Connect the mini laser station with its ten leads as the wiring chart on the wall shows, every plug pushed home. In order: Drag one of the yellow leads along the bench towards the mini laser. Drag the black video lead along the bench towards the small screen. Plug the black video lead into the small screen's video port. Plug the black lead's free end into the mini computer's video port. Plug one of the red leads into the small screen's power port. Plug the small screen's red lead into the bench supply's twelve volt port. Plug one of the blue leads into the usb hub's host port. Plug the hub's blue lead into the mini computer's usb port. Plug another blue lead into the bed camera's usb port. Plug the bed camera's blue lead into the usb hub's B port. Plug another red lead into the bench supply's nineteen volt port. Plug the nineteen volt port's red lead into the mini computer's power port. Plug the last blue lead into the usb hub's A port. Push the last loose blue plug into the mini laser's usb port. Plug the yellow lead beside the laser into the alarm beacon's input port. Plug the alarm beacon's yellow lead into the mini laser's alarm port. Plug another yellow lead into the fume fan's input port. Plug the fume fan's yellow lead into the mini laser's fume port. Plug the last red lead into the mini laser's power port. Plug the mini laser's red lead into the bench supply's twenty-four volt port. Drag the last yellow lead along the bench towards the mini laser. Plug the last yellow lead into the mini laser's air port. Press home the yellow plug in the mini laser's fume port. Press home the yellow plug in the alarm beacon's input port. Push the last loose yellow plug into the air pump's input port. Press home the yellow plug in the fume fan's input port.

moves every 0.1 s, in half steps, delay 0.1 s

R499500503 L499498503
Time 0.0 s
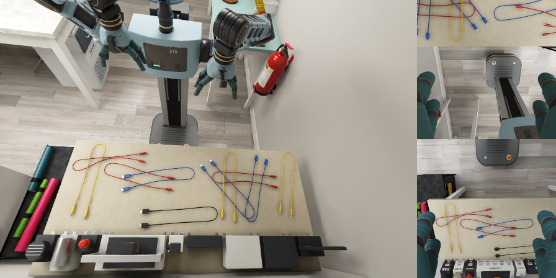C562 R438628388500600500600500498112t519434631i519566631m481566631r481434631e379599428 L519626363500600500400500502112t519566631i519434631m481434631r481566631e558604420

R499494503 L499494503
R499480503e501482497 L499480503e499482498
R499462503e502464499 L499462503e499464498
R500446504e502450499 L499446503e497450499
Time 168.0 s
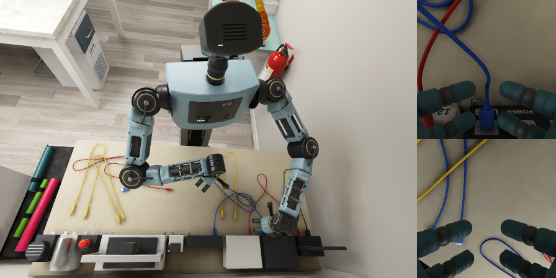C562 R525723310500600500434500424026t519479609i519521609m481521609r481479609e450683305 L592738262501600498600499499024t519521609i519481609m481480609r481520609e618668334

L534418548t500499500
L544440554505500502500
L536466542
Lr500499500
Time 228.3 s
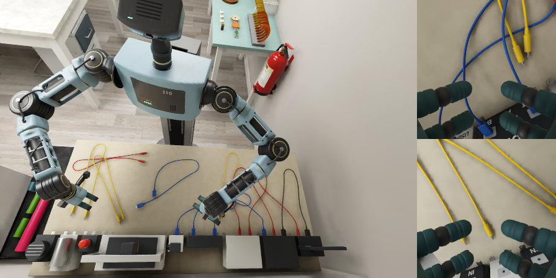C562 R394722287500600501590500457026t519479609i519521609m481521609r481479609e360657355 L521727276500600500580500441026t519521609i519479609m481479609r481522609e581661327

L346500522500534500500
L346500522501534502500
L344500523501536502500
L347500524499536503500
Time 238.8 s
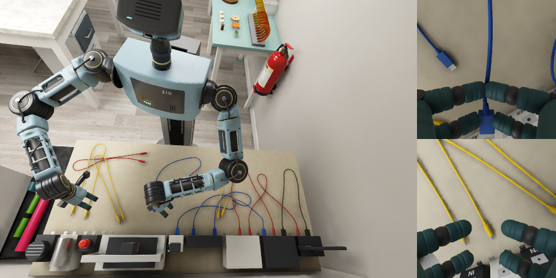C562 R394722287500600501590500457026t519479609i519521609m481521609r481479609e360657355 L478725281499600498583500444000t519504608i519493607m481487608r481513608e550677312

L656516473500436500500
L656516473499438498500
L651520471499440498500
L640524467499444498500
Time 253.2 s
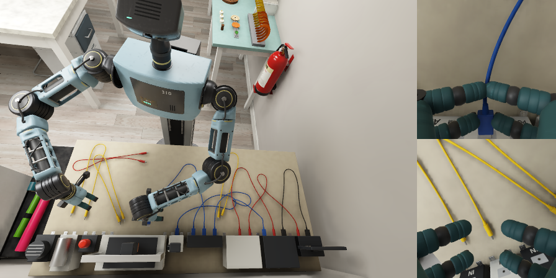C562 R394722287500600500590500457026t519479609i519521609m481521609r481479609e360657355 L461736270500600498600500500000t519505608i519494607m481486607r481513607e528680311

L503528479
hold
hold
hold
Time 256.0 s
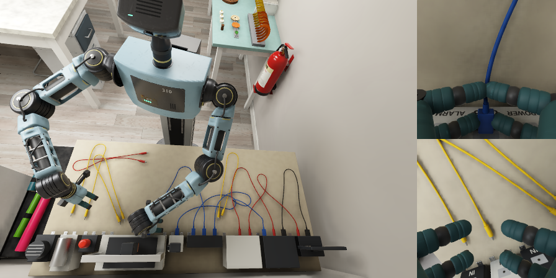C562 R394722288500600500590500457026t519479609i519521609m481521609r481479609e360657354 L462741261501600498600499499000t519505608i519494607m481486607r481513607e520677310

R525506532500466500500t500504498i500495497m500494497r500506497 L504500503t500497495i500508493m500510493r500490493
R539508552500446500500t500503500i500497500m500497500r500503500 L503500505t500508500i500495500m500500499r500501499
R548508566501434502500t500505497i500493496m500493496r500507496 L503496505t500515501i500486502m500493502r500508502
R553508577501428502500t500500501i500501501m500501501r500500501 L503472505t500515502i500484503m500492502r500508502
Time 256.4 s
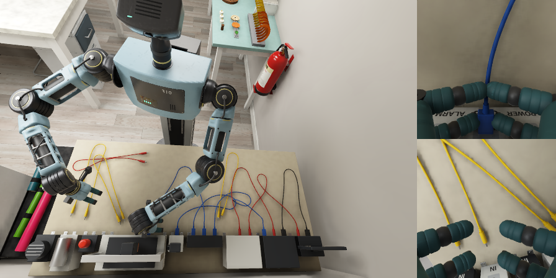C562 R397723292500600500596500472021t519481608i519519608m481518608r481482608e358657357 L462741261501600497600499499000t519507607i519494606m481486607r481514607e521678310

R554508578500428500500i500500501m500501501 L506446513m500492502r500508501
R549508572502436499500 L519422531t500503501i500494501m500497501r500504501
R540506559502448499500 L538414550503500501500i500498500r500501500
R526502536502466499500i500500501 L561430570t500499500
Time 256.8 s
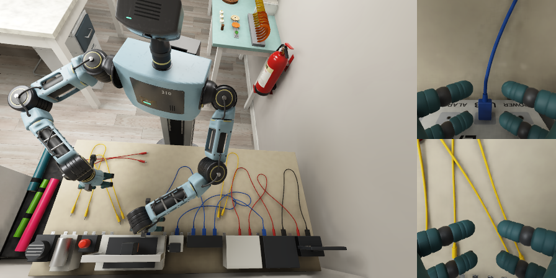C562 R406725304499600500599501515020t519482609i519518608m481518608r481482608e356658361 L462734263501600498600499500027t519522609i519479609m481478609r481522609e525677309

L576450583504500500500e599510516
R505500506t500501500 L582470587504500500500
L575480581
L552490557506500499500
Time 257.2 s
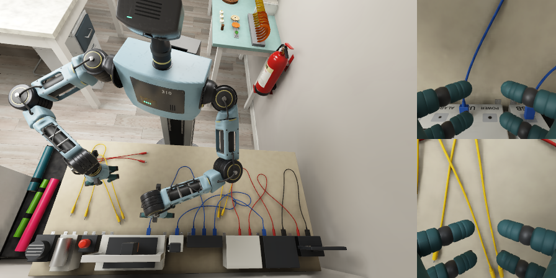C562 R409725309500600500596500529020t519482609i519518609m481518609r481482609e355658362 L474724276500600498600500499026t519521609i519479609m481479609r481522609e541679311

L528496531
hold
hold
hold
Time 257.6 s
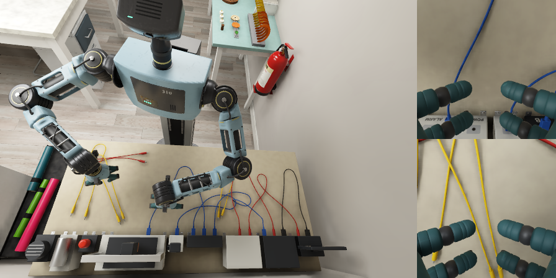C562 R409725309500600500596500529019t519482609i519518609m481518609r481482609e355658362 L480722283500600500600500499026t519521609i519479609m481479609r481522609e549680314

B500500501
B503501511
B509502528
B514503545
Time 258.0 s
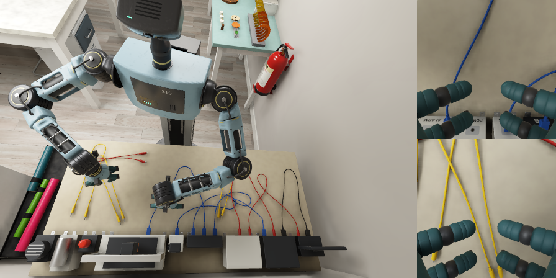C562 R410725308500600500595500530019t519482609i519518609m481518609r481482609e356658360 L481722283500600501600500501026t519521609i519479609m481479609r481522609e550680315

B517503555
B518503556
L502498504 B516503548
B510502534
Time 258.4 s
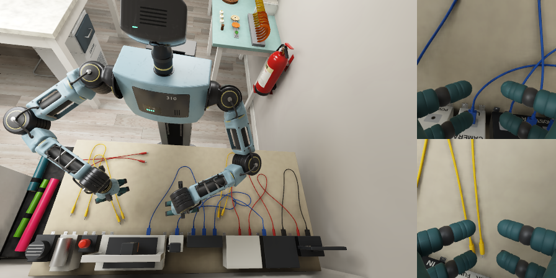C562 R426725290500600501589500546019t519482609i519518609m481518609r481482609e365658330 L501723277500600501598500517026t519521609i519479609m481479609r481522609e564680321

B504501515
hold
hold
hold
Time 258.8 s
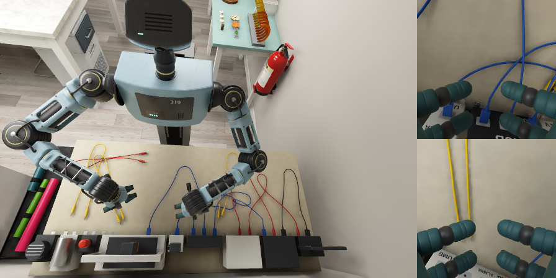C562 R431725287500600500587500550019t519482609i519518609m481518609r481482609e366658326 L506722277500600501598500522026t519521609i519479609m481479609r481522609e566680323

hold
hold
hold
hold
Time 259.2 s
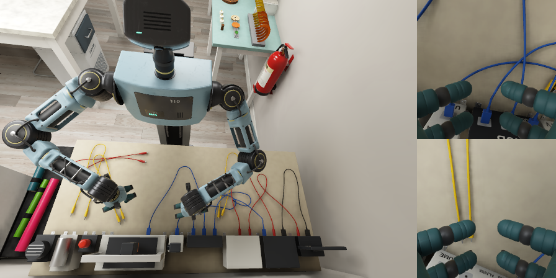C562 R430725286500600500587500550019t519482609i519518609m481518609r481482609e366658326 L505722277500600501598500522026t519521609i519479609m481479609r481522609e565680322

hold
hold
hold
hold
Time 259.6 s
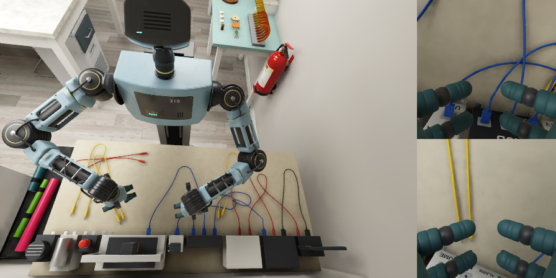C562 R430725286500600500587500550019t519482609i519518609m481518609r481482609e366658326 L505722277500600501598500522026t519521609i519479609m481479609r481522609e565680322

R495502480
R491506460
R488510444
R490510443
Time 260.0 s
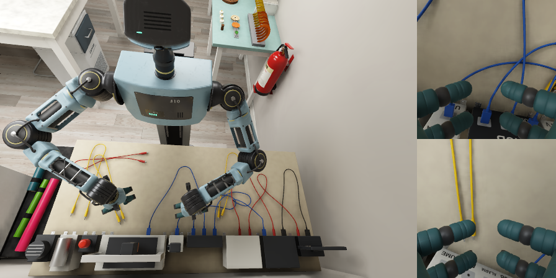C562 R429726283500600500587500549019t519482609i519518609m481518609r481482609e367658326 L505722277500600501598500522026t519521609i519479609m481479609r481522609e565680322

R491506460
hold
R498500496
hold
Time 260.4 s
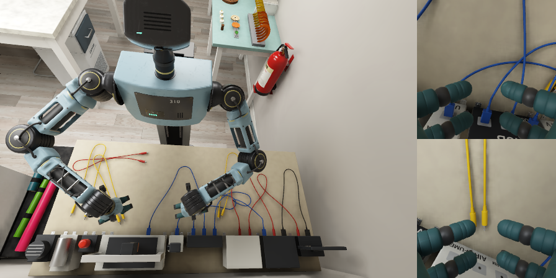C562 R428727275500600501587500550019t519482609i519518609m481518609r481482609e370659323 L505722277500600501598500522026t519521609i519479609m481479609r481522609e565680322

hold
R500524509
R499550516497502499500t500502499i500497499m500497499r500503499
R499578521t500501500i500499500m500500501r500500501
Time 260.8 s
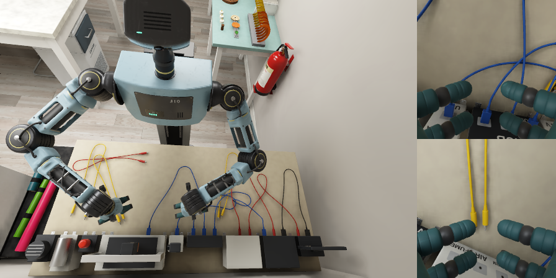C562 R428728275500600500587500550019t519482609i519518609m481518609r481482609e370659323 L505722277500600501598500522026t519521609i519479609m481479609r481522609e565680322

R498588519498504501500t500502498i500496498m500497498r500503498
R498582514t500500501i500500501m500500501r500500501
R500566509
R500540504t500499501i500501501
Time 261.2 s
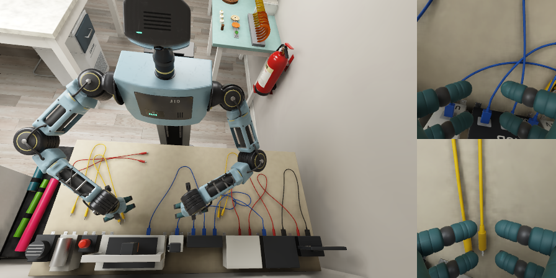C562 R427744278500600500588500548016t519484609i519516609m481516608r481484608e372666325 L505722277500600501598500522026t519521609i519479609m481479609r481522609e565680322

R502518504
R508504507
R514500511
R521498512
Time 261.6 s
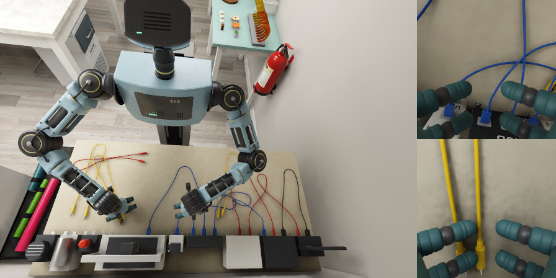C562 R428748279500600500588501548017t519483609i519516609m481517609r481483609e372667325 L505722277500600501598500522026t519521609i519479609m481479609r481522609e565680322

R521500512
R512502507
R501506502
R496510500
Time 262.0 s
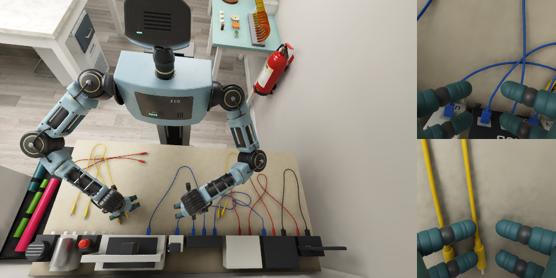C562 R431748280500600499588501548017t519483609i519516609m481517609r481483609e373668324 L505722277500600501598500522026t519521609i519479609m481479609r481522609e565680322

R496512500
hold
R501504502
hold
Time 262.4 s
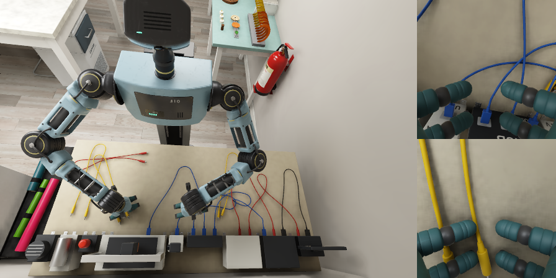C562 R430749280500600499588501548017t519483609i519516609m481517609r481483609e374668324 L505722277500600501598500522026t519521609i519479609m481479609r481522609e565680322

hold
hold
Rt500505500i500495500m500495500r500505500
R501506502
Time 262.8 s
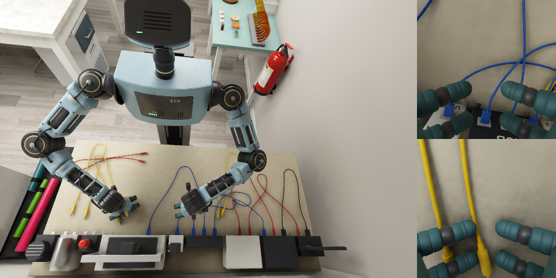C562 R430750280500600499588501548016t519483609i519516609m481517609r481483609e374668324 L505722277500600501598500522026t519521609i519479609m481479609r481522609e565680322

Rt500505500r500505500
R499506503t500504501i500496501m500496501r500505501
Rt500504501i500496501m500501501r500499501
Rt500504501i500496501
